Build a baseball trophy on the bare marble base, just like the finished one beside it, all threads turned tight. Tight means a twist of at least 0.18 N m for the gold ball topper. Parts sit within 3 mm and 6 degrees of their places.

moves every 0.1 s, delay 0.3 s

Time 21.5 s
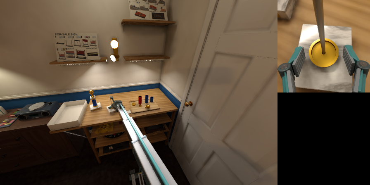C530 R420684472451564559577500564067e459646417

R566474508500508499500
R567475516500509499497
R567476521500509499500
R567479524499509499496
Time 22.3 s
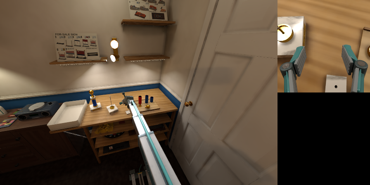C530 R457668474460565564585499553063e487631413

R565483531499509500500
R566485532499509500500
R566487533499510499500
R566489533499510499500
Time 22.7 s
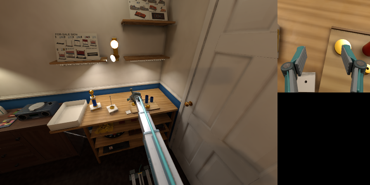C530 R479662483467566568589499545060e502625420

R565491534500509500500
R565494534500509500500
R563500534500508500500
R558506532499508500500
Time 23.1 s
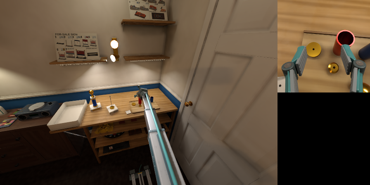C530 R500657493475567570594499535060e517621429

R545512525499506500500
R532514518500505500500
R518512510500503500500
R509509505
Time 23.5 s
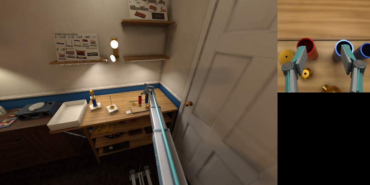C530 R520656504481567571596499526060e532620439

hold
hold
hold
hold
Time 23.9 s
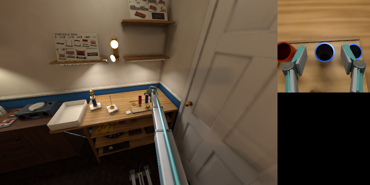C530 R529660509484568572597500522060e538623443

R498506505
R497514510
R497525511
R498533509
R499533505
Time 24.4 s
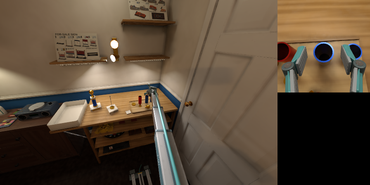C530 R529661509484568572598500522060e538624443

R499530502
R500521501
R500513500
hold
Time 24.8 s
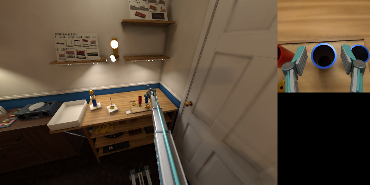C530 R528670512484568572598500522060e537632447

hold
R500501500
R500500500500500500460
R500500500500500500460
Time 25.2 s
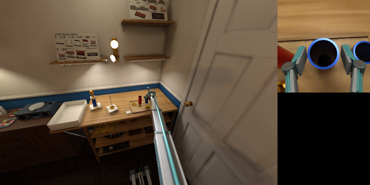C530 R528676513484568572598500522060e537637447

R500500500500500500460
R500500500500500500460
R500500500500500500460
R500500500500500500490
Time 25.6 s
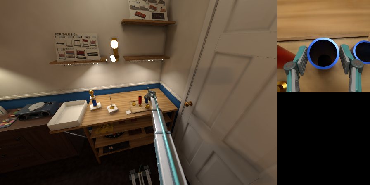C530 R528676513484568572598500522051e537637447

R500500500500500500490
R500500500500500500490
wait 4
R500490500
R499479498
R494465489
R487458477500499500500
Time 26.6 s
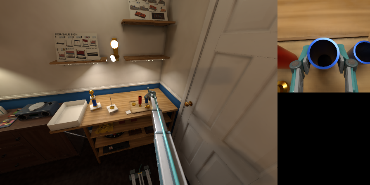C530 R528676513484568572598500522043e537637447

R479455465500497500500
R472457457500496500500
R465460453500495500500
R460463452500495500500
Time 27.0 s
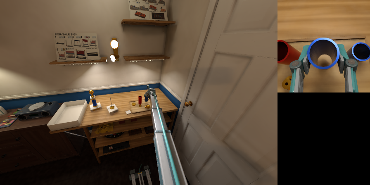C530 R526665508484568572597500523043e536629444

R456465454500494500500
R453467455500494501500
R450468459500493501500
R447470461500492501500
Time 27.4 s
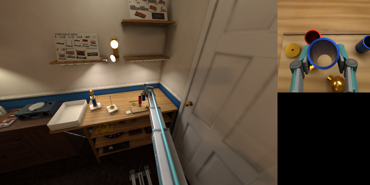C530 R515652494480568571596499528043e528617430

R444470466500492500500
R441471469500491500500
R438472474500491500500
R436473478500491500500
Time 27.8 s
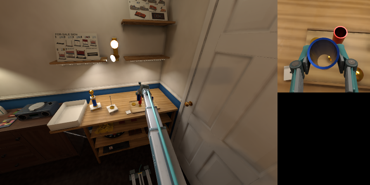C530 R498642480474568569594500535043e517608418

R434474483500491500500
R432475488500491500500
R431476494500491501500
R431478498500491501500
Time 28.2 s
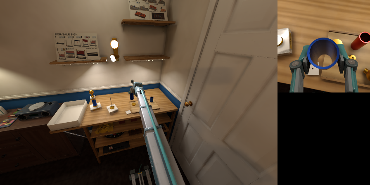C530 R478633472468568566590499544043e504601411

R430480503500491501500
R430482506500492500500
R430484510500492500500
R431487513500493500500
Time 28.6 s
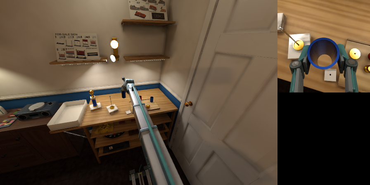C530 R456625470461568563585500553043e487594411

R435492513500493500500
R442497512500494501500
R457501508
R471503503500497501500
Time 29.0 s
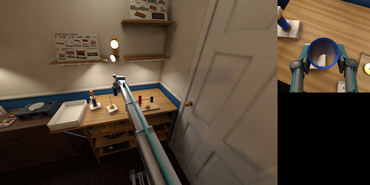C530 R433620473456568559580500560043e470588416

R484504500
R491503499
hold
hold
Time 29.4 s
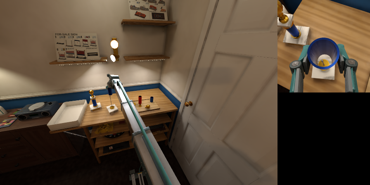C530 R419620475453568557577500563043e457588421

hold
R500500500
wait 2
R500509500
R500519500
R501534499
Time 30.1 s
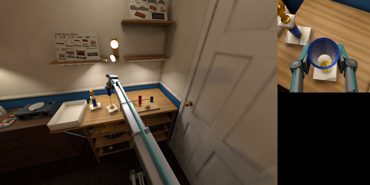C530 R418621475453567557577500564043e455589421

R501545499
R501554499
R500560500
R500563500
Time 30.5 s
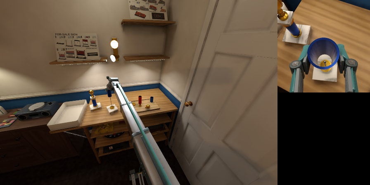C530 R418628475453567557577500564043e455593421

R500563499
R500558499
R500551499
R500539500
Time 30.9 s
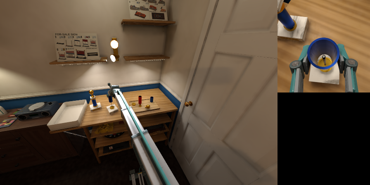C530 R418647475453567557577500564043e456609421

R501528500
R501519500
R501513500
R500508500
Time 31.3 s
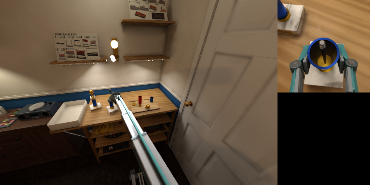C530 R418663475453567557577500564043e456625420

hold
hold
hold
R500501500500500500515
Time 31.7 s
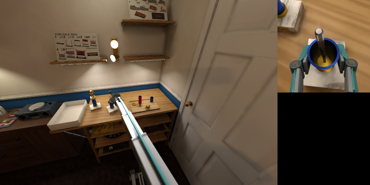C530 R418667475453567557577500564043e456629420

hold
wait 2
R500500500
hold
hold
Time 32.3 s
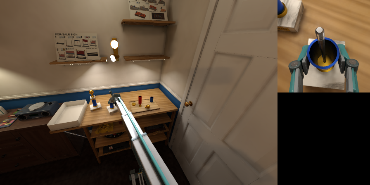C530 R418668475453567557577500564049e456630420

hold
R505495493
R512490487
R524484479500501499500
R536481477500502499500
R549482485500504499500
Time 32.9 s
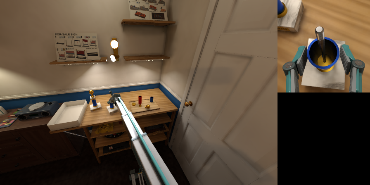C530 R418667475453567557577500564058e456630420

R558485498500505499505
R564492512500507500500
R564498522500508500508
R563503529500508500500
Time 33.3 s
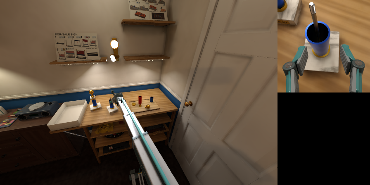C530 R428662468454568558578499562058e465625413

R561506533500508499504
R559510536500508499500
R558513538500509499500
R556518539500509500500
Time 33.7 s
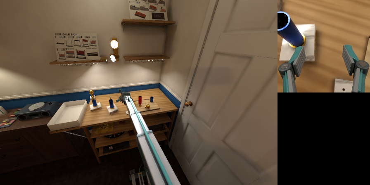C530 R449660474459568561583499556066e480623415

R554521539500508500500
R549526536500507500500
R542529531499507500500
R531529523
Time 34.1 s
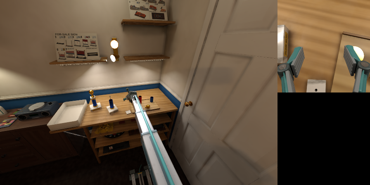C530 R468664486466568565588499548070e493626425

R520524515500504500500
R511516508
R505510504
hold
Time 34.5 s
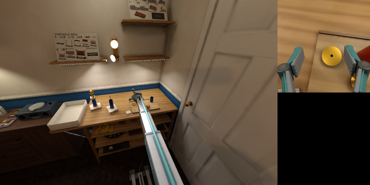C530 R482673496470568566591500541070e503634434

hold
hold
hold
R499507502
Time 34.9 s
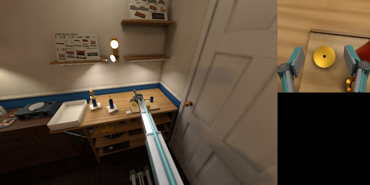C530 R485677498471568567592500540070e505638435

R498515503
R498526505
R498533504
R499533503
R499528502
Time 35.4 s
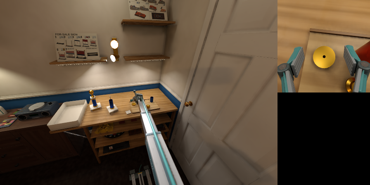C530 R485679499472568567592499539070e505639436

R499520500
R500512500
R500505500
R500502500
